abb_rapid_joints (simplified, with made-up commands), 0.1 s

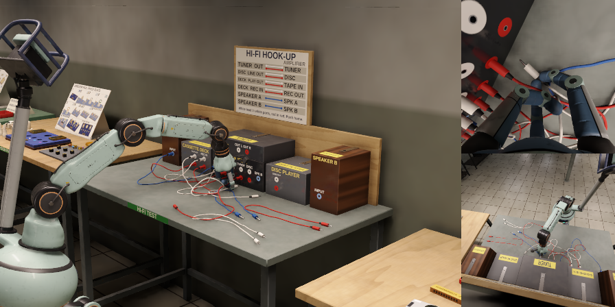R joints 21 36 52 12 65 151, 669 -205 14, 28 2 -96, -96 -9 -28, 14, tips 0 28 102, 13 3 144, -3 -2 140. Torso joints 44. Base. Camera -935 -1950 745, 66 71 -24, 73 -68 0
MoveAbsJ [20.7,35.7,51.9,12.5,65.1,151.5], v10, fine, tool0;
g_MoveTo 14.4;
Set_thumb [0.0,28.1,101.8];
Set_index [13.2,3.1,144.1];
Set_middle [-3.5,-1.9,140.1];
Set_torso [43.8];
Set_base [0.0,0.0,0.0];

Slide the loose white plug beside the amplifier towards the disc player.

MoveAbsJ [22.7,37.1,49.0,14.2,66.1,149.4], v150, fine, tool0;
g_MoveTo 12.2;
Set_thumb [0.0,28.1,99.8];
Set_index [5.2,0.1,140.1];
Set_middle [5.9,-4.0,134.5];
